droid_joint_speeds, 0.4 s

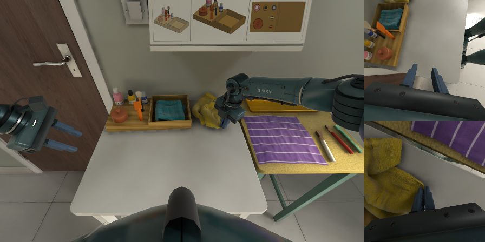R joints 84 23 -111 59 -83 63 -90, 589 -177 23, 6 4 -100, -81 -59 -7, 4. L joints 69 88 -77 118 106 -58 -70, 396 305 163, 22 -48 -85, -97 0 -25, 36. Torso joints 408. Base. Head 0 46. Camera 110 0 538, 70 0 -72, 0 -100 0

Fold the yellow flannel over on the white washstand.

[0.01, 0.01, 0.00, 0.02, 0.00, 0.01, 0.01, 1.00, 0.00, 0.00, 0.00, 0.00, 0.00, 0.00, 0.00, 0.67, 0.000, 0.000, 0.000, 0.000, 0.00, 0.00]
